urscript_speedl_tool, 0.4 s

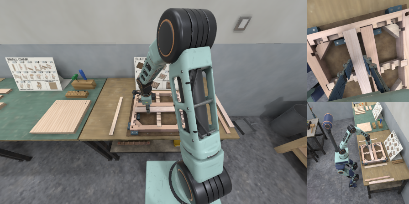R -37 616 475, 4 99 11, -1 -11 99, 41. Base. Head 0 49. Camera 688, 0 75 66, 100 0 0

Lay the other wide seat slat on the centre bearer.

speedl(in_tool([-0.004, -0.008, 0.007, 0.02, 0.04, 0.01]), a=5)
rq_move(195)
set_base([0.000, 0.000, 0.000])
set_head([0.00, 0.00])
